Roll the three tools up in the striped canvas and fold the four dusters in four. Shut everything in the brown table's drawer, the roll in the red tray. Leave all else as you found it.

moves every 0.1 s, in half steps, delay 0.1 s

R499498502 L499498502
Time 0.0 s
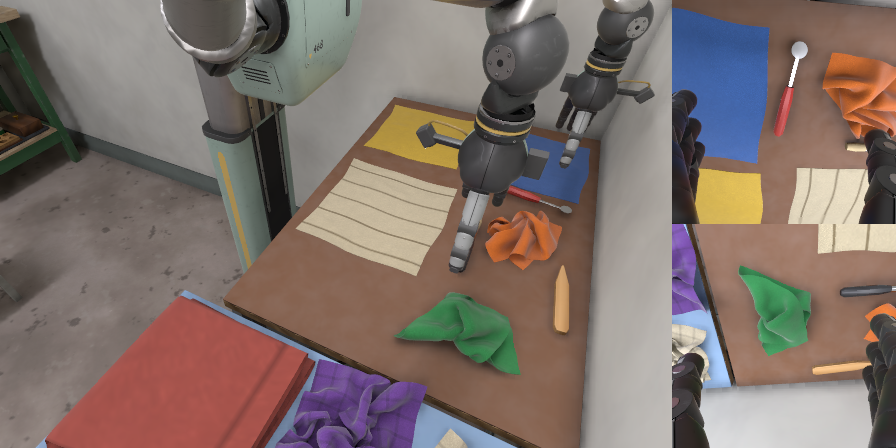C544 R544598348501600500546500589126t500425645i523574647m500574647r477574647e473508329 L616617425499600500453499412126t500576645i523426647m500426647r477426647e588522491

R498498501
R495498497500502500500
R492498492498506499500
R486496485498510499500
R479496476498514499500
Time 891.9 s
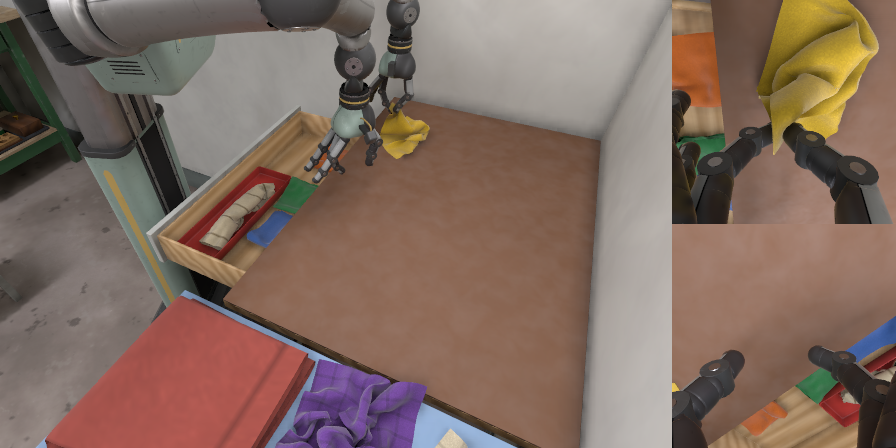C544 R507632433500600500410500456049t500460645i523598633m500527646r477598633e485528368 L535632496498600495589499454000t500508646i523422645m500492648r477423645e497525552

R547504554502476499500t500511500 L507496521493500504500
R547506554501476498500t500502499m500496499 L507496519493500504500
R547506554499474498500t500501499m500500501 L506496517493500504500t500483492m500526486
R548506556500474500500t500503499m500500501 L506496515493500504500
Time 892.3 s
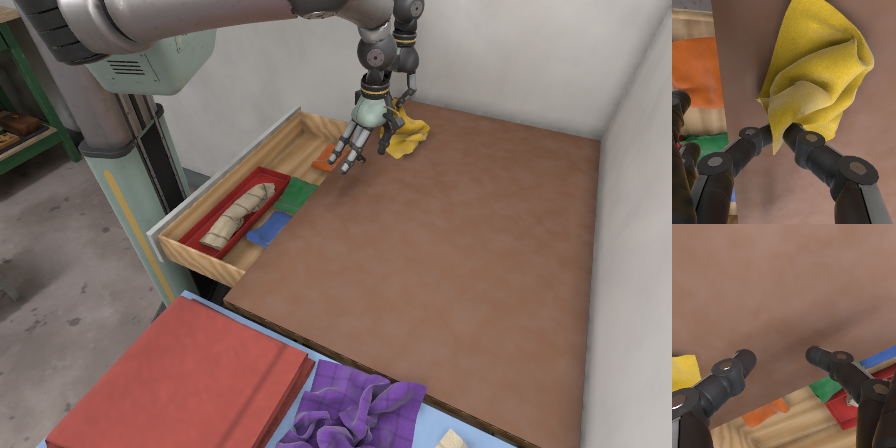C544 R518633445500600500420500440039t500468645i523598633m500524646r477598633e490529383 L537632501495599489589500454000t500508646i523422645m500492648r477423645e495527557

R546508556502476499500t500505500m500501500 L506498515493500504500t500483491m500527485
R544510557501474498500 L505498513493500504500t500482491
R543514555499474498500t500500501m500498499 L503498510493500504500
R539520554500476500500t500505499i500503497m500490497r500503497 L503498510492500502500
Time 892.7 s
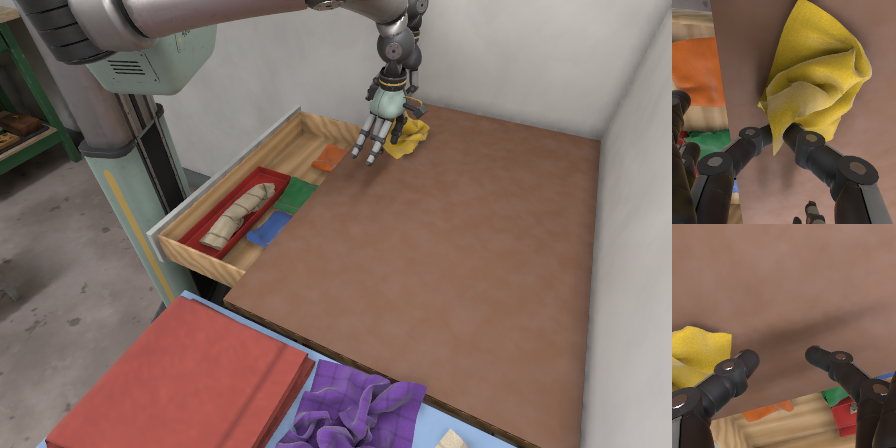C544 R528636458500600500434500425036t500471645i523598633m500525646r477598633e492531400 L539632504492598484589500454000t500508646i523422645m500492648r477423645e493528560

R536524551502476499500t500502500i500505496m500501500r500505496 L502498508493500504500
R527520541501480498500t500502500i500504496r500504496 L501498504495500503500
R517514527501488498500 L500498500496500501500
R507506513501494498500i500504496r500504496 L498498499498500501500
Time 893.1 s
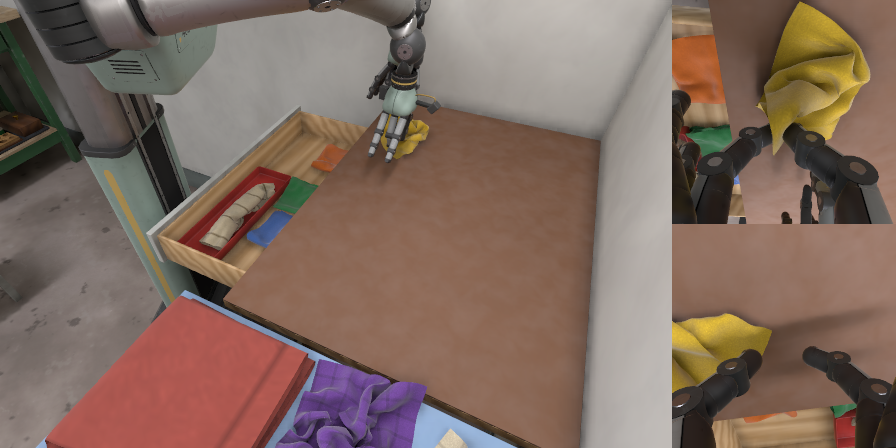C544 R536641469499600500447500415033t500473645i523599632m500524646r477599632e490537416 L540632506489597479589500454000t500508646i523422645m500492648r477423645e492529562

Ri500502498r500504496
Rr500504496
hold
Ri500502498
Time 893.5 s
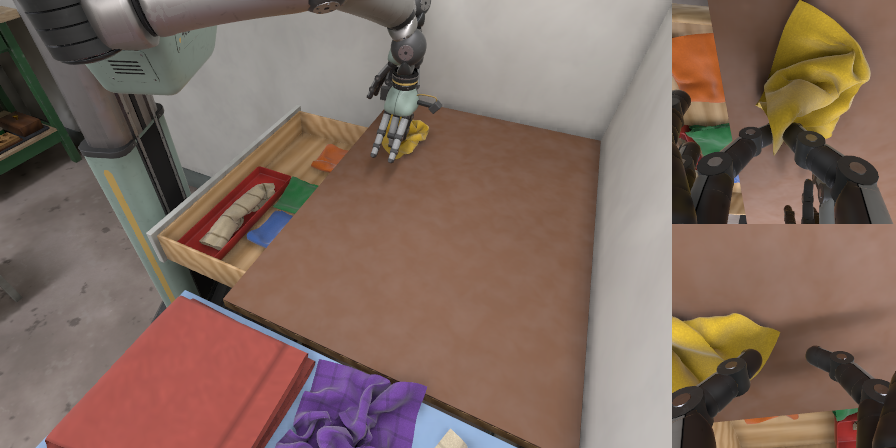C544 R536641470500600500448500414034t500473645i523597634m500525646r477598633e490538419 L540632506489597478589500454000t500508646i523422645m500492648r477423645e492529562

hold
Rr500504496 L497496497
hold
L497498497
hold
Rr500504496
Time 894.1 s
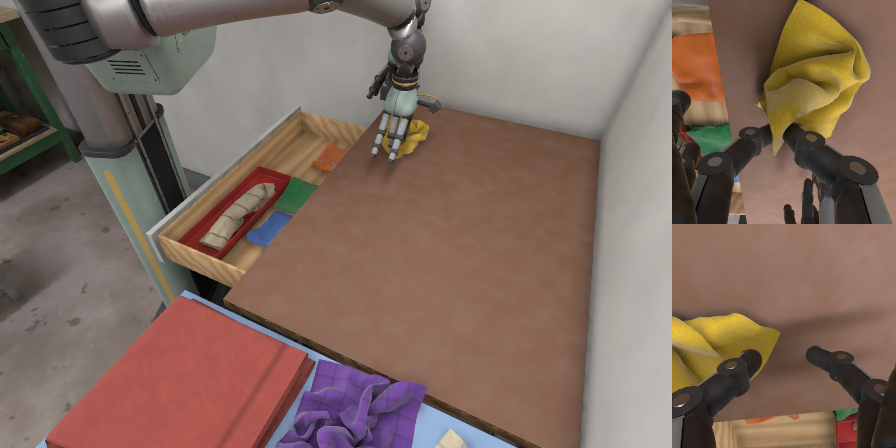C544 R536641470500600500448500414034t500473645i523596635m500525646r477598633e490538418 L539632505489597478589500454000t500508646i523422645m500492648r477423645e492529562

hold
hold
hold
Rr500504496
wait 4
Rr500504497
hold
hold
Rr500504496
hold
